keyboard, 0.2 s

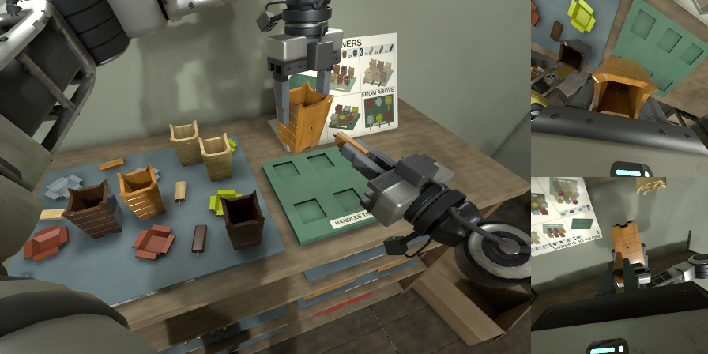R 142 245 307, -50 0 87, -87 0 -50, 13. L 66 225 395, 5 99 -12, 86 2 51, 71. Base. Head 26 45. Camera 1338, 0 71 71, 100 0 0

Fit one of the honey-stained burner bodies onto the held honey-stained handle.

R> x12 L> d21 r2 s7 x10
